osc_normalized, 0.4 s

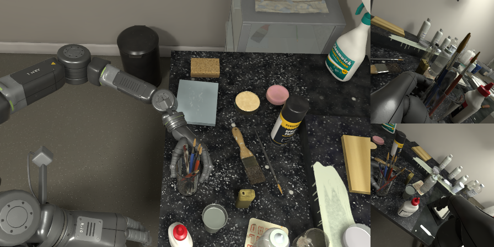R 433 -59 287, 0 0 -100, 100 0 0, 96, tips 15 -12 123, 24 105 124, 6 106 125, -10 40 67, -21 39 59. L 581 143 93, -19 -91 -37, -98 21 0, 60, tips 15 -7 124, 21 -83 125, 4 -82 125, -12 -81 122, -28 -84 109. Camera 560 -191 893, 2 53 -85, 100 -2 1

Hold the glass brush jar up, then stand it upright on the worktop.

[0.000, 0.000, 0.000, 0.000, 0.000, 0.000, -1.00, 0.000, 0.000, 0.000, 0.000, 0.000, 0.000, 0.000, 0.000, 0.000, 0.000, 0.000, 0.000, 0.000, 0.000, 0.000, 0.000, 0.000, 0.000, 0.000, 0.000, 0.000, 0.15, 0.021, -0.227, -0.053, -0.003, 0.126, -0.022, 0.000, 0.052, -0.012, -0.001, 0.013, -0.002, 0.001, 0.016, 0.001]
